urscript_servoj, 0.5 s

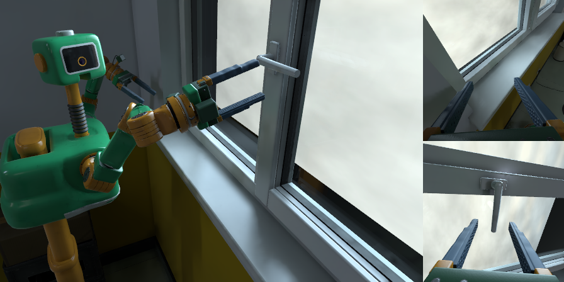R joints 149 14 72 71 143 92 -163, 366 -463 1526, 95 -9 29, -29 0 96, 60. L joints 63 81 3 113 -57 90 -1, 319 202 1286, 61 -62 -50, -73 -68 -4, 80. Torso joints 855. Camera 31 -944 1704, 40 79 -47, 90 -44 1
servoj([2.5965, 0.2375, 1.2575, 1.2323, 2.4899, 1.5997, -2.8460]) # right
rq_move(64) # right
servoj([1.0997, 1.4209, 0.0544, 1.9667, -0.9964, 1.5749, -0.0211]) # left
rq_move(0) # left
set_torso([0.855])

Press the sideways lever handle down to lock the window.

servoj([2.4856, 0.1944, 1.2446, 1.0930, 2.5013, 1.2539, -2.7112]) # right
servoj([1.0991, 1.4200, 0.0532, 1.9656, -0.9977, 1.5746, -0.0224]) # left
